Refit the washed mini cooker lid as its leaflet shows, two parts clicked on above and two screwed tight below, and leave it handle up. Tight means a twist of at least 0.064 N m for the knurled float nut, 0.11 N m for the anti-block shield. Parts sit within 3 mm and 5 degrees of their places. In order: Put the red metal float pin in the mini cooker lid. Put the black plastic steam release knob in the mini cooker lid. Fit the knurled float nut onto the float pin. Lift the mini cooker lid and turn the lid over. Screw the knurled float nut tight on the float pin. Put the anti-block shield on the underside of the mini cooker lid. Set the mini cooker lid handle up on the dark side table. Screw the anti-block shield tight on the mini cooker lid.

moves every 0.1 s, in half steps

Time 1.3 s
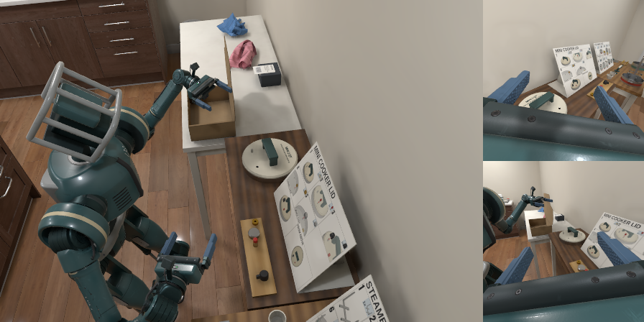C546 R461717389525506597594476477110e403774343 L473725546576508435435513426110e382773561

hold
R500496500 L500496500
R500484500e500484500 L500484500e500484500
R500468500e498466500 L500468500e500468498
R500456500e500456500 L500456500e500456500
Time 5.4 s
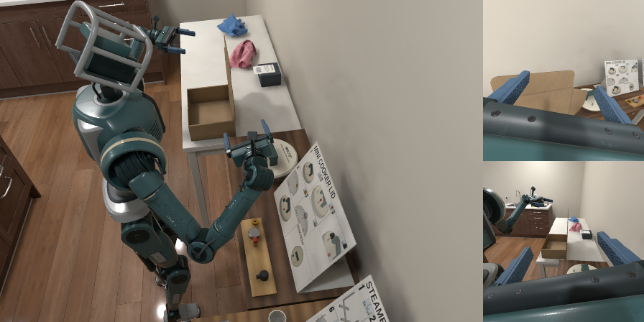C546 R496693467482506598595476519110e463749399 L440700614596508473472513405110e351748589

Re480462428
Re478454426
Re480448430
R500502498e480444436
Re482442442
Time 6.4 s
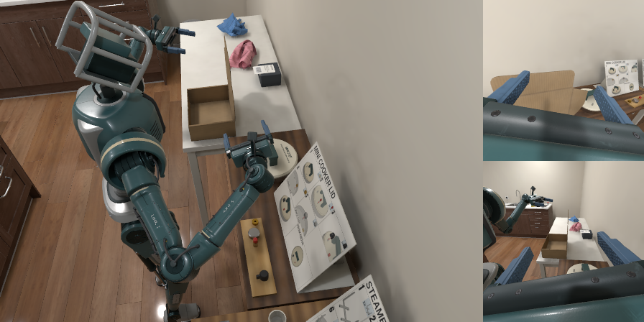C546 R497693467482507598595476519110e454718368 L440700614596508473473513405110e351749589

hold
hold
R502498500502500500460
R510492506512508502460
R524486512524520504460
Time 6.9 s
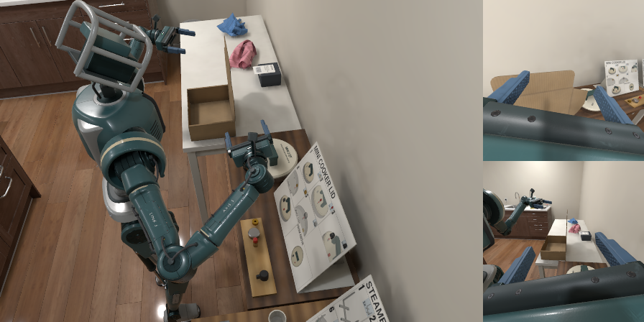C546 R498692468484503599596476516098e453716367 L440700614596508473472513405110e351748589

R546484512536536506460
R564484506544550510460
R576504490540560518460
R582528474530564522466
R578556458518566528500
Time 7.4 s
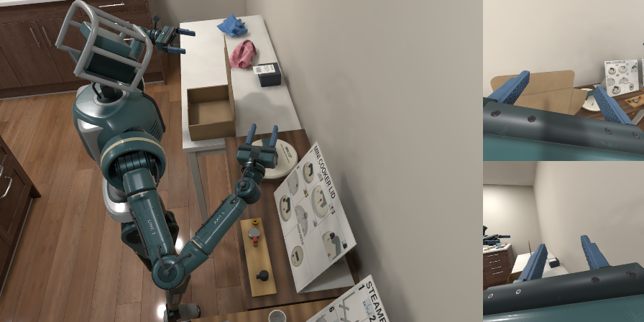C546 R515692467533472590593491464053e444733370 L440700614596508473472513405110e351748589

R570580448506566534500
R552598442496560538500
R534610440488552540500
R516616442480544542500e486418462
R500618444478538542500e494418468
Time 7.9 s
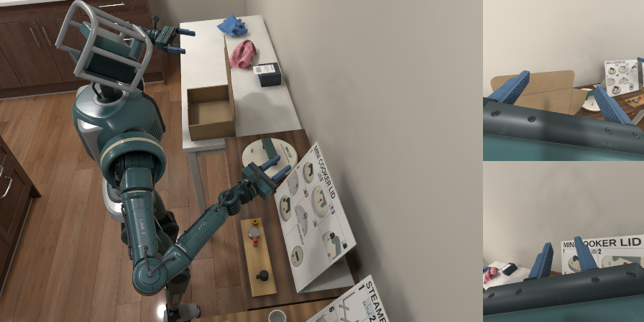C546 R527719452580497560560514421037e434721362 L440700614596508473472513405110e351748589

R484618446474532542500e498426476
R470614448472526544500e496442484
R456612452472520544500e484474492
R444608454472516544500e470504496
R434602454472512546500e460516496
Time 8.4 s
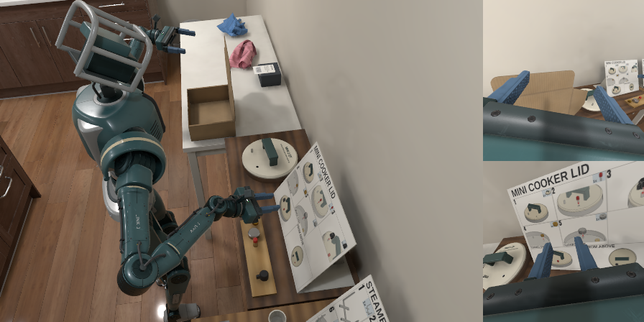C546 R518750437583543535535510407037e430711358 L440700614596508473472513405110e351748589

R426596456472508546500e458520500
R428592462474504542500e462528504
R438588470478502536500e472532506
R466572484488502522500e492526506
R492552498496500508500
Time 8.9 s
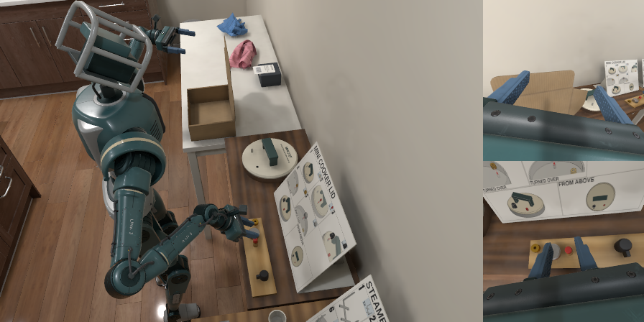C546 R502774428564574520529501404037e421719359 L440700614596508473472513405110e351749589

R502528502
R502508500
hold
R500500500
R502502500
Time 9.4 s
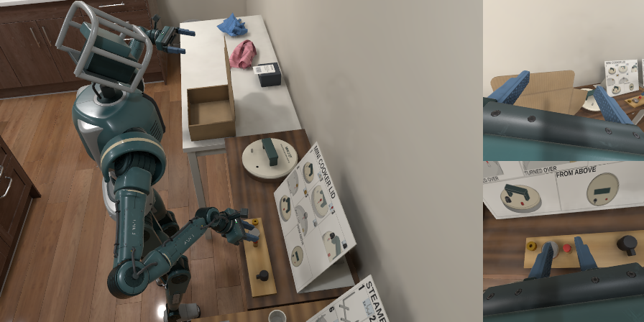C546 R502778428564574519529500404037e422719359 L440700614596508473472513405110e351749589

R506514500
R508524502
R508528502
R506530500
R504526500
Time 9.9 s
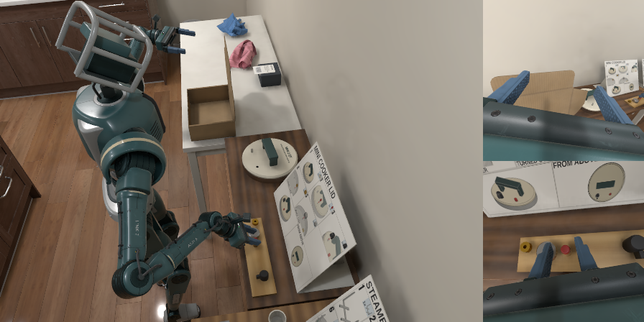C546 R504785428564574519529500404037e424723361 L440700614596508473472513405110e351749589

R500522502
R500514500
R500504500
hold
R500500500500500500463
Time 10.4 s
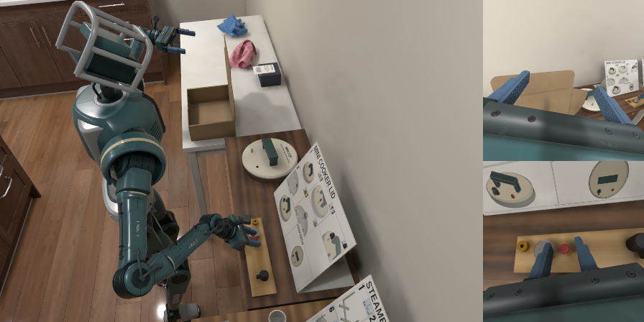C546 R504787428564574519529500404037e424725361 L440700614596508473472513405110e351749589

R500500500
hold
hold
hold
hold
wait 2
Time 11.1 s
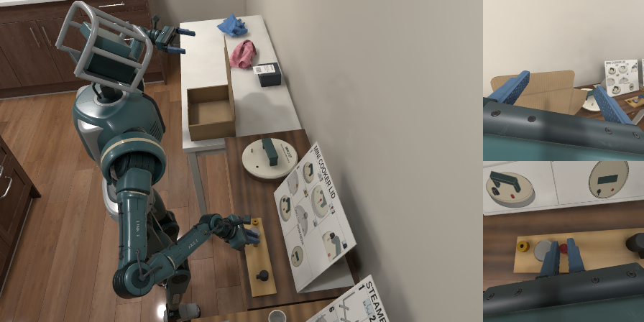C546 R504787428564574519529500404014e424725361 L440700614596508473472513405110e351749589

R500480498
R500460500
R500448516500498500500e516478494
R502446536500496500500e530486498
R504464554500492500500e560484504
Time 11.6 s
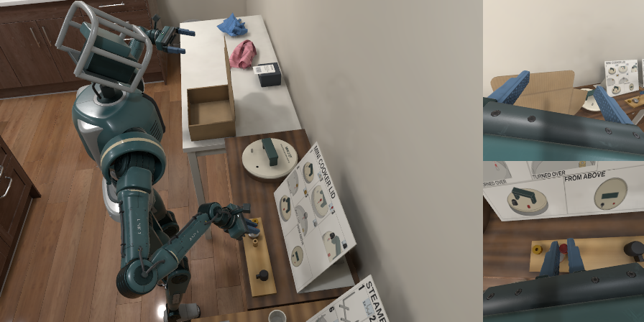C546 R504776434564574521531500405014e428720360 L440700614596508473473513405110e351749589

R504486564500490500500e566502512
R504494566500490500500e544542526
R504494582500488500500e530584544
R504494600500484502500e534604566
R504492610500482502500e540602580
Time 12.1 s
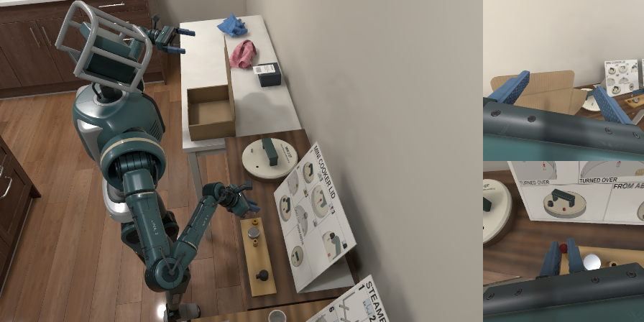C546 R504774456560575528542500409014e440735370 L440700614596508473473513405110e351748589

R504490612500482500500e546586586
R504490610500482498500e548570590
R504490610500482500500e546558592
R504492610502482500500e544546594
R504492608502482498500e542534592
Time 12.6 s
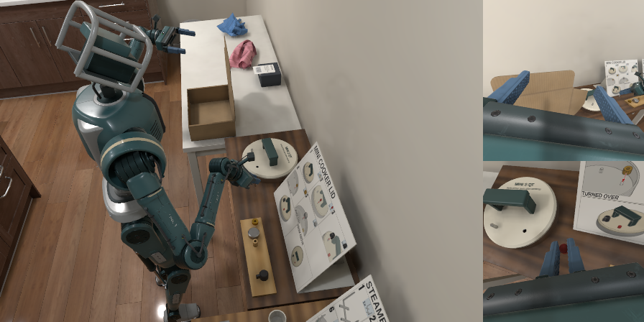C546 R505772487554575537557500418014e453754396 L440700614596508473473513405110e351748589

R504492608502482498500e540524590
R504492608502482500500e536516592
R504496602502484500500
R502504592502486498500
R502520558500490498500
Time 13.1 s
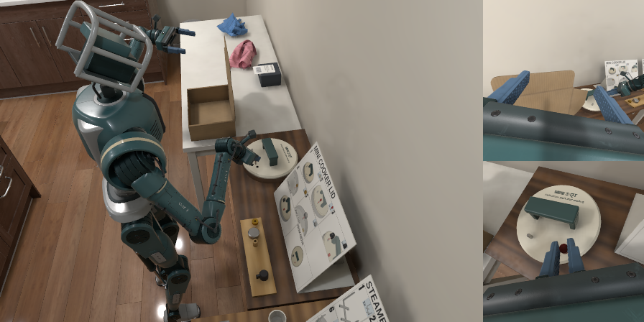C546 R506772514549574546568500427014e462758419 L440700614596508473473513405110e351748589

R500532522
R500526502
hold
hold
hold
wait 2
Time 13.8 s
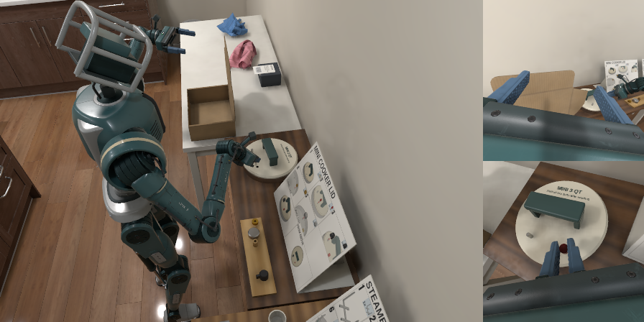C546 R506776515549574546569500428014e461758421 L440700614596508473472513405110e351749589

R500502498
hold
R500500498
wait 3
R502502502
R502506506
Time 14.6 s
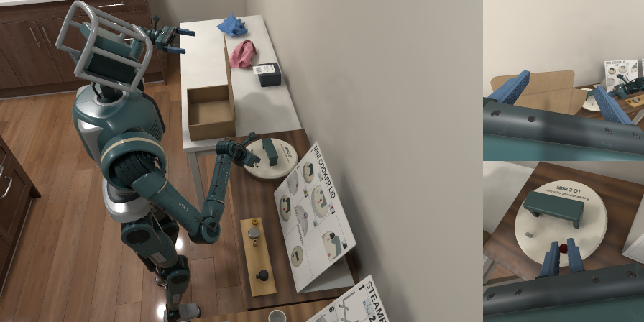C546 R506777515549574546569500427014e461758420 L440700614596508473472513405110e351749589

R502508508
R504508506
R504508506
R502508506
R502510506
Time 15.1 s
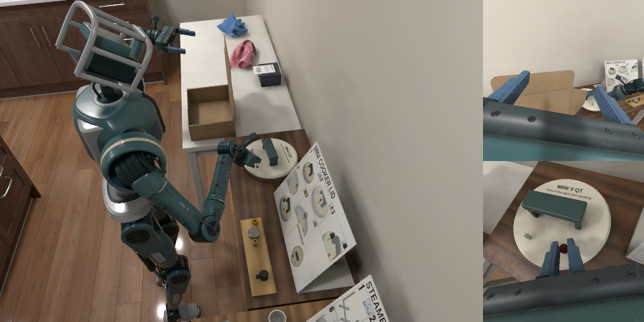C546 R507779516549574546569500428014e461759422 L440700614596508473472513405110e351749589

R502510506
R502510504
R502510502
R500510500e490506500
R498510500
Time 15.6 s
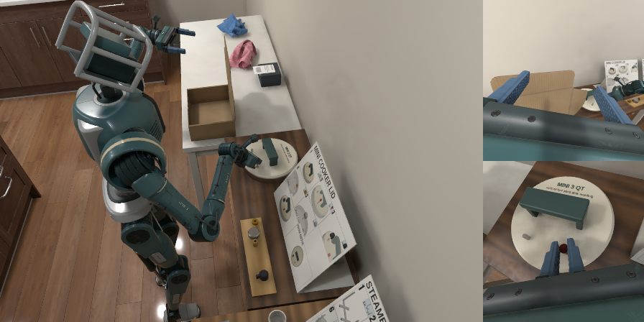C546 R507782517549574546569500428014e460759423 L440700614596508473472513405110e351748589

R500512500
R500512500
R500512500
R500514500
R500518500
